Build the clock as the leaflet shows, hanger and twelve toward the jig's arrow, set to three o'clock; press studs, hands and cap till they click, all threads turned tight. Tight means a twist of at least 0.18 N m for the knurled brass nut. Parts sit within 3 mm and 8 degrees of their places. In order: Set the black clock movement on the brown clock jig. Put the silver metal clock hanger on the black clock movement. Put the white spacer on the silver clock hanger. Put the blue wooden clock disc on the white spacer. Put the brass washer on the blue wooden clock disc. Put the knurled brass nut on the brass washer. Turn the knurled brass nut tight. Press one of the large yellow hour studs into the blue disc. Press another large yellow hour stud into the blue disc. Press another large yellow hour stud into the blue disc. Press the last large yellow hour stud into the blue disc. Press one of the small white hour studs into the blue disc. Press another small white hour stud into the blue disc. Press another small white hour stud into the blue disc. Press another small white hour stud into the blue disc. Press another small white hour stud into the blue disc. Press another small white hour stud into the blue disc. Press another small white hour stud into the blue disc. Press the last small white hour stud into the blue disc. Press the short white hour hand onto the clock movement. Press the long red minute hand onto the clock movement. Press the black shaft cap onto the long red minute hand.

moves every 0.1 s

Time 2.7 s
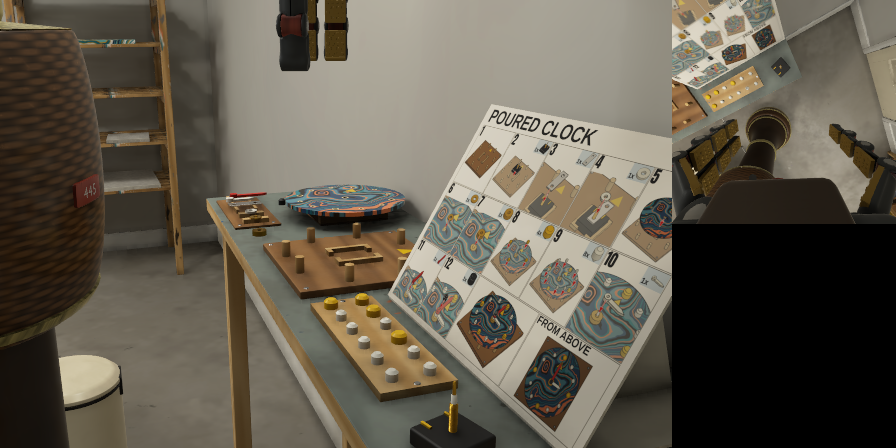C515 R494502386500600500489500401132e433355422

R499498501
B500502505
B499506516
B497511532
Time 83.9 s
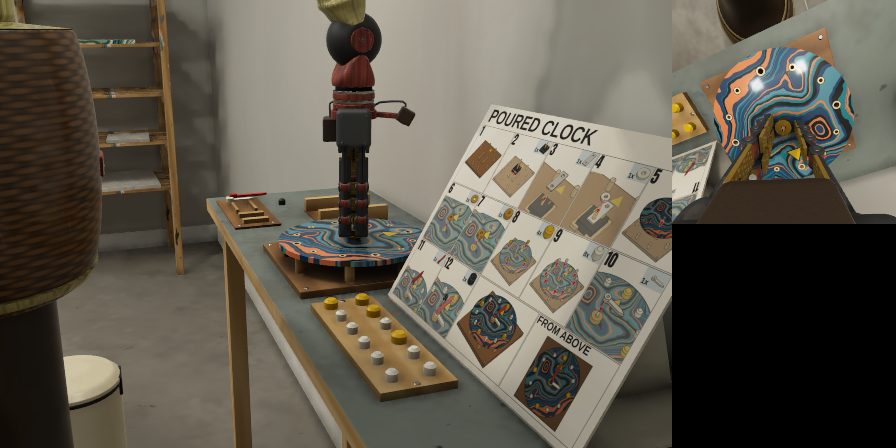C515 R506569515500600500502500600034e463405502

R499499499500501500487
R499499499
hold
R499498499
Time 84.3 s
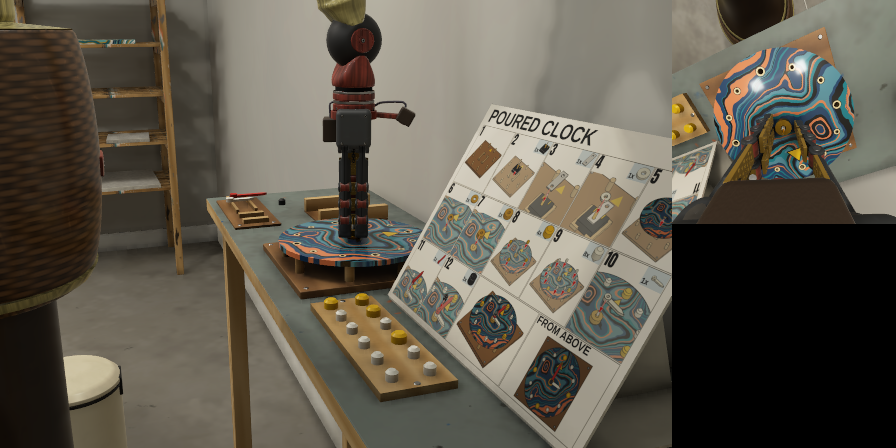C515 R506569515500600500503500600034e463405502

hold
hold
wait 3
R499498499500500500494
hold
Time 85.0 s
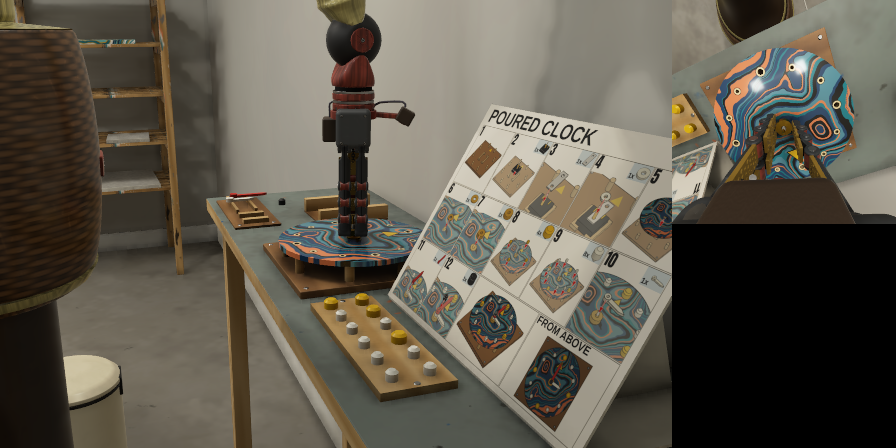C515 R506569515500600500503500600025e463405502

hold
hold
hold
hold
R500498499500522500500
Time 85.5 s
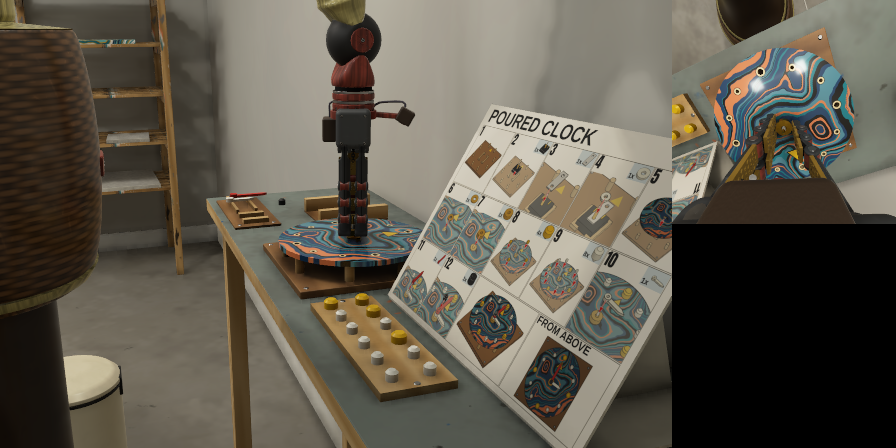C515 R506569515500600500505500600025e463405502

R500498499500545499500
R500499499500556499500
R500499499500557500500
R500498499500557500500
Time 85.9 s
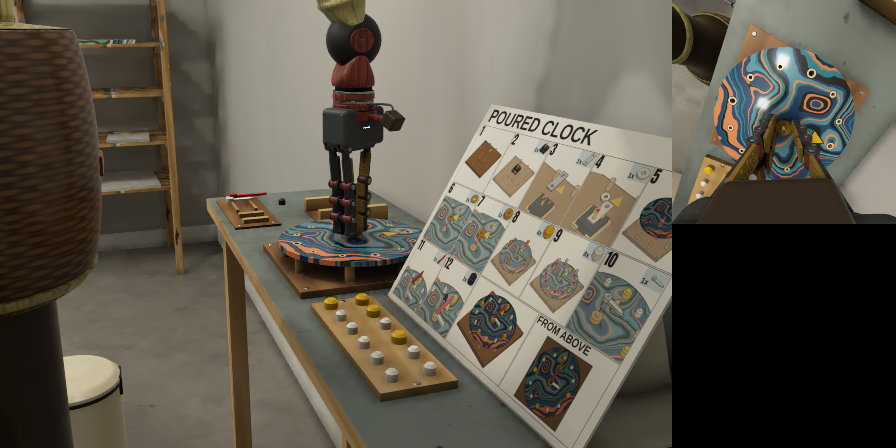C515 R506569515500600500575500566025e463405502

R500499499500556500500
R500499499500556500500
R500499499500557500500
R500499499500557500500
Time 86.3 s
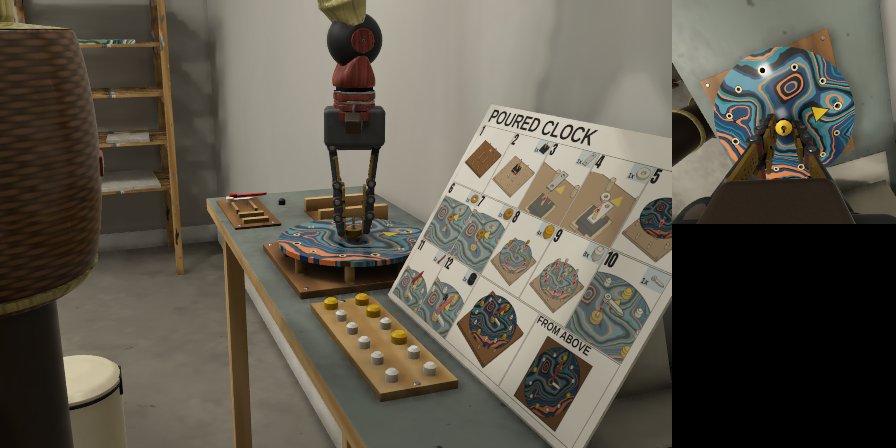C515 R506569515500600500600500490025e463405502

R500499498500557500500
R500499498500557500500
R500499498500556500500
R499499498499556500500
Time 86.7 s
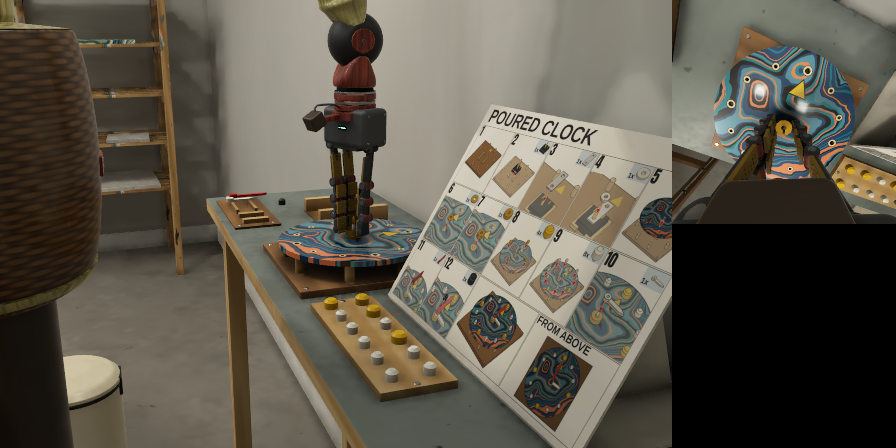C515 R506569515500600500569500427025e463405501

R499499498499557500500
R499499498500557499500
R499499498500557499500
R499499498500556500500
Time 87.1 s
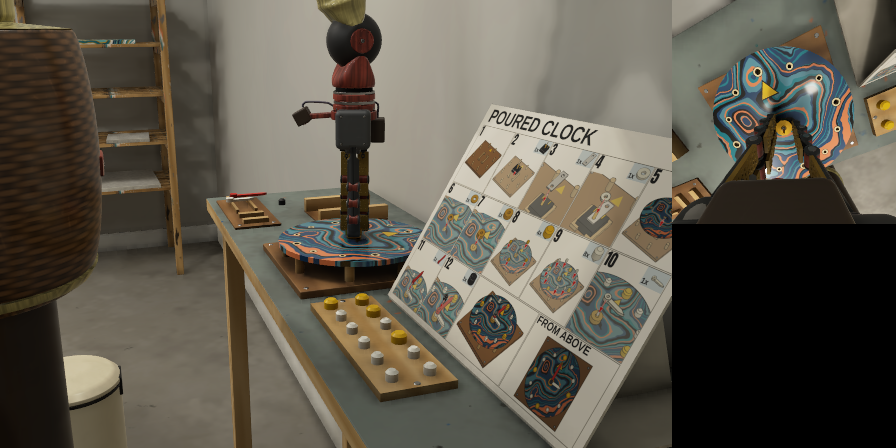C515 R506569514501600500493500400025e463405501

R499499499500556500500
R499499499500557500500
R499499499500557500500
R499499499500557500500
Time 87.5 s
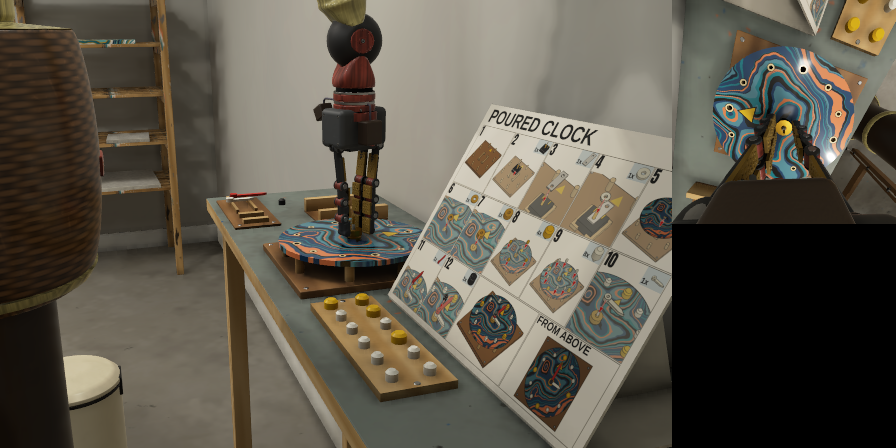C515 R506569514500600500416500445025e463405501

R498499499499557500500
R498499499499556500500
R498499499500556500500
R499499499500557500500
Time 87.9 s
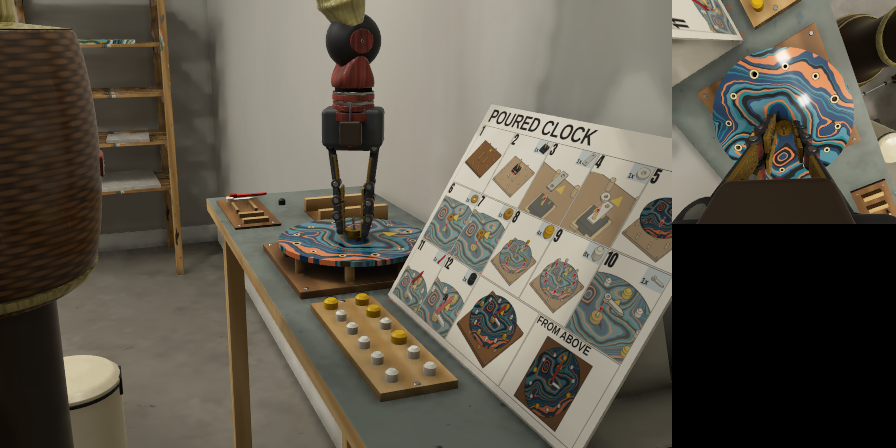C515 R506569514500600500401500513025e463405502

R499499499500557500500
R499499499500557500500
R499499499500553500510
R499499499500534500509
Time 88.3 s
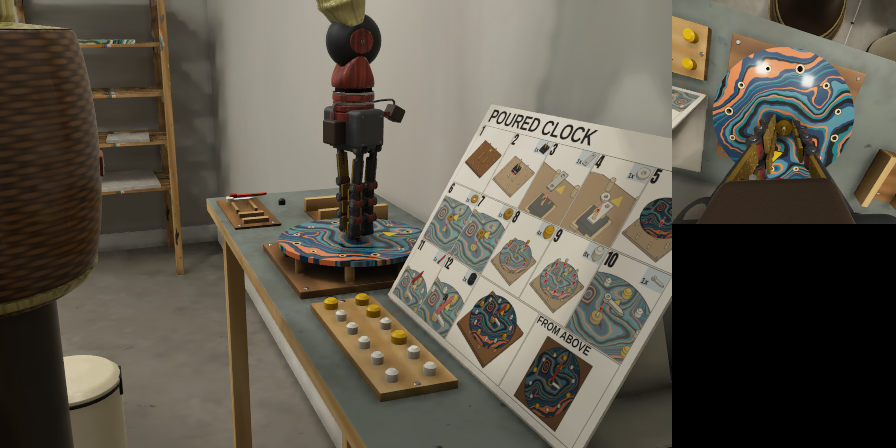C515 R506569515500600500441500581025e463405501

hold
R499499499500502500500
hold
hold
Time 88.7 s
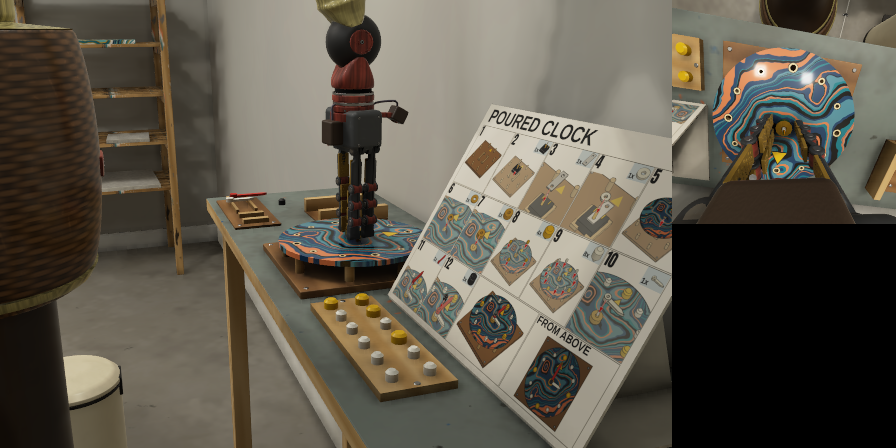C515 R506569514500600500451500587034e463405502

R500498499500496500500
R500498499500477500500
R499498499500456500500
R499498499500446500500
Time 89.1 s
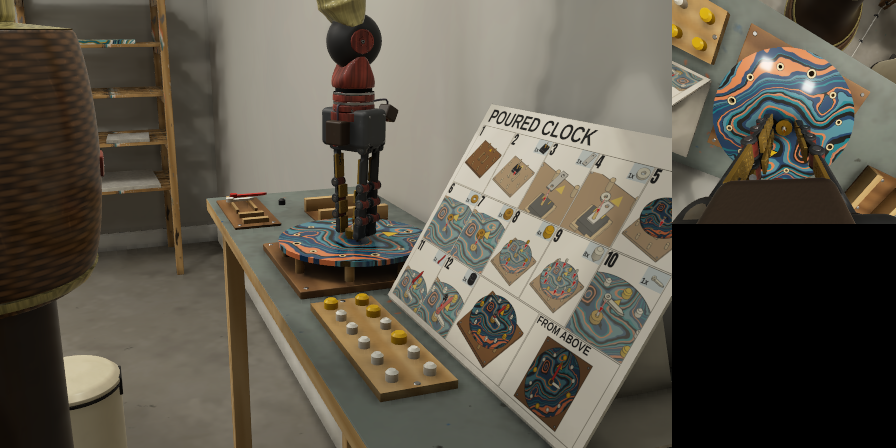C515 R506569514500600500420500559034e463405502

R499498499501444500500
R500498498501443500500
R500498498500443500500
R500499499500443500500
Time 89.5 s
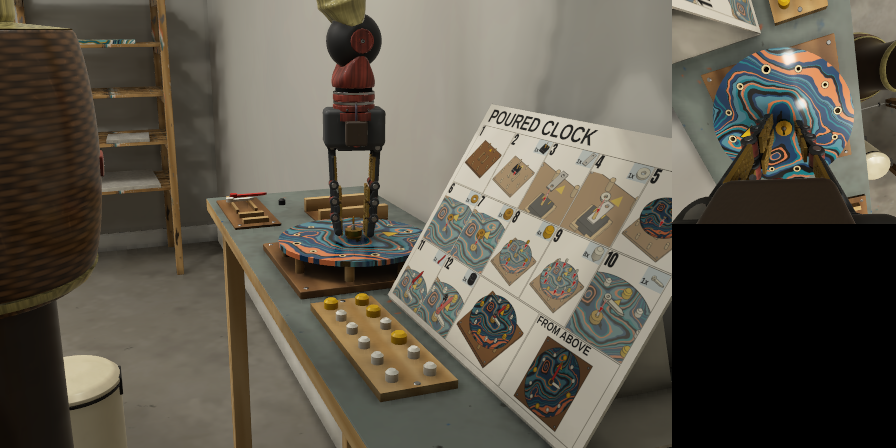C515 R506569514500600500402500482034e463405501

R499499499500444500500
R499498499501444500500
R500498499501443500500
R500498499500443500500
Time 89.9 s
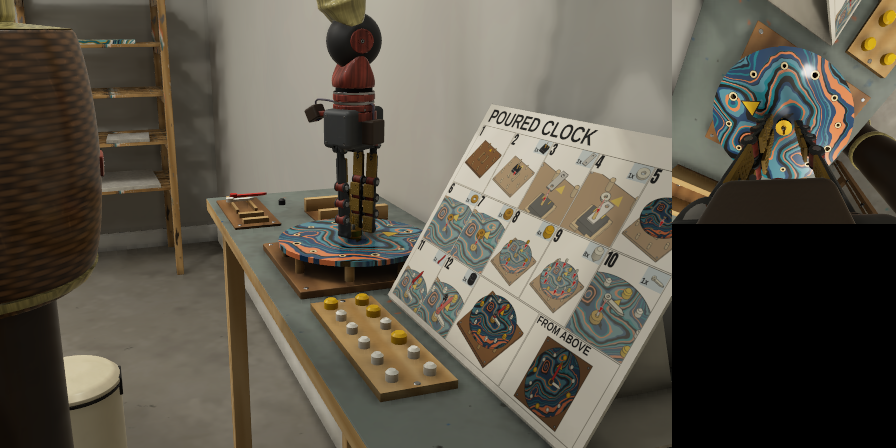C515 R506569514500600500446500416034e463405501

R500499499500444500500
R500499499500444500500
R500498499500443500500
R499498500500443500500
